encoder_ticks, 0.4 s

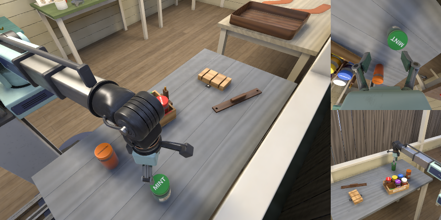R joints 84 97 146 146 0 -98 -28, 123 -740 139, 0 1 -100, -84 -55 0, 78. Torso joints 601. Base. Camera 10 -925 621, 46 46 -76, 66 -75 -6
3008,3156,146,146,2047,935,1733,78,601,0,0,2048

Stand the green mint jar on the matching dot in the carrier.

3024,3152,163,163,2045,941,1717,78,601,0,0,2048
